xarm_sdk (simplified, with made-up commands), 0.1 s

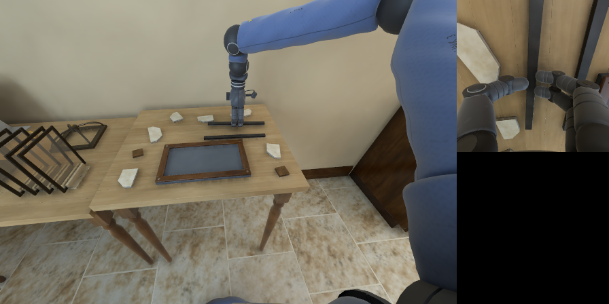R 845 -131 17, 0 1 -100, -100 9 0, 10, tips 0 -19 159, 15 14 160, -15 14 161. Base. Head -6 43. Camera 140 -13 484, 73 -8 -68, -11 -99 0
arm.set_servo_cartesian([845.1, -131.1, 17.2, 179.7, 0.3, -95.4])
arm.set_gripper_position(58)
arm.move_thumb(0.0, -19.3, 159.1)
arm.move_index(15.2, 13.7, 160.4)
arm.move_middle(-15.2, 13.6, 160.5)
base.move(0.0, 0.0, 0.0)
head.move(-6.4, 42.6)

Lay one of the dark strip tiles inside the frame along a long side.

arm.set_servo_cartesian([830.4, -118.6, 41.8, 179.7, -0.1, -94.9])
arm.set_gripper_position(0)
arm.move_thumb(0.0, -12.7, 155.5)
arm.move_index(15.2, 8.6, 158.0)
arm.move_middle(-15.2, 9.3, 157.7)
